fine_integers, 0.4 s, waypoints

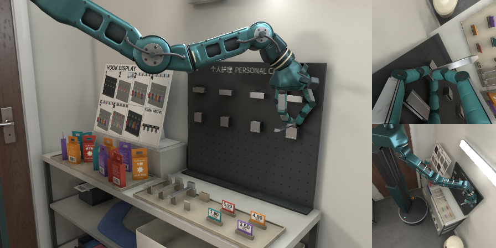R 728 -93 258, 19 12 -98, -90 42 -12, 14, tips 0 -20 151, 5 3 145, -18 10 151. Base. Camera 265 -838 427, 22 95 -21, 97 -22 0
72824,-9323,25783,-15744,24567,3,1387,0,-1977,15147,465,269,14501,-1781,1028,15122,0,0,0

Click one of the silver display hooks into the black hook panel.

72868,-9235,24785,-15747,24545,-4,7,0,-809,14639,413,243,14478,-481,128,14522,1,0,1
